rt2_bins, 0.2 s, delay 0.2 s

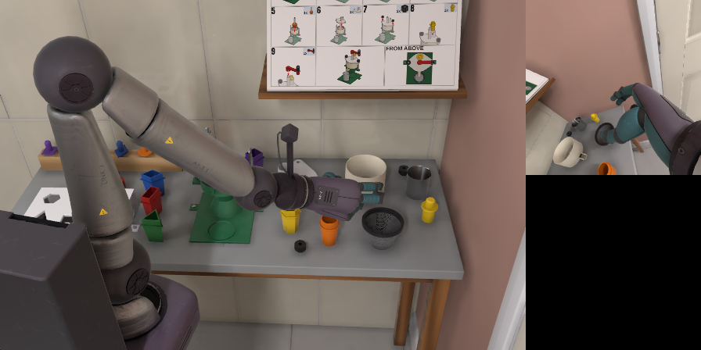R 374 -349 271, 85 -17 -50, -19 -98 1, 66, tips 15 10 126, 23 91 127, 6 89 125, -10 40 65, -22 39 59. Base. Camera -479 -457 952, 75 26 -61, 29 -96 -5

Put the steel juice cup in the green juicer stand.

0 150 128 119 131 136 112 48 128 128 128 128 128 128 128 128 128 128 128 128 128 128 128 128 128 128
